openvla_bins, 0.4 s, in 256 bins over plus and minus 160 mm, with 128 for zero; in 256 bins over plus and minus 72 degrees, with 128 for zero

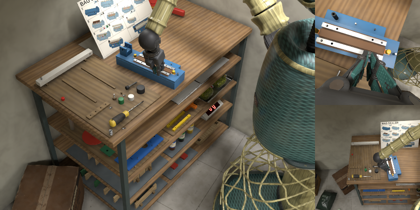R 5 -165 1859, 17 43 88, 83 42 -36, 8. Base. Camera 1276, 0 -71 -70

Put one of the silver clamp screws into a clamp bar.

128 129 130 128 128 128 1 128 128 128
